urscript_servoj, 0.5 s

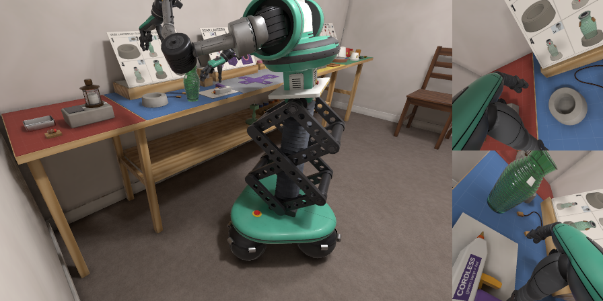R joints 31 56 -27 109 76 -51 -35, 531 -198 823, 25 8 -96, 51 84 20, 96, tips 15 -12 123, 24 105 124, 6 106 125, -10 40 66, -21 39 60. L joints 78 35 -44 98 46 -98 41, 601 157 1025, 0 0 -100, -100 0 0, 96, tips 15 12 123, 24 -105 124, 6 -106 125, -10 -40 66, -22 -39 60. Torso joints 204. Base. Camera -217 1035 1151, 41 -77 -49, -88 -47 0
servoj([0.5412, 0.9742, -0.4765, 1.8967, 1.3286, -0.8844, -0.6135]) # right
rq_move(0) # right
set_thumb([0.015, -0.012, 0.123]) # right
set_index([0.024, 0.105, 0.124]) # right
set_middle([0.006, 0.106, 0.125]) # right
set_ring([-0.010, 0.040, 0.066]) # right
set_little([-0.021, 0.039, 0.060]) # right
servoj([1.3682, 0.6100, -0.7758, 1.7155, 0.8047, -1.7022, 0.7157]) # left
rq_move(0) # left
set_thumb([0.015, 0.012, 0.123]) # left
set_index([0.024, -0.105, 0.124]) # left
set_middle([0.006, -0.106, 0.125]) # left
set_ring([-0.010, -0.040, 0.066]) # left
set_little([-0.022, -0.039, 0.060]) # left
set_torso([0.204])
set_base([0.000, 0.000, 0.0000])

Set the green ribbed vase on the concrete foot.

servoj([0.5725, 0.9922, -0.4365, 1.8694, 1.4198, -1.1730, -0.6273]) # right
set_index([0.023, 0.106, 0.124]) # right
set_index([0.024, -0.106, 0.124]) # left
set_little([-0.021, -0.039, 0.060]) # left
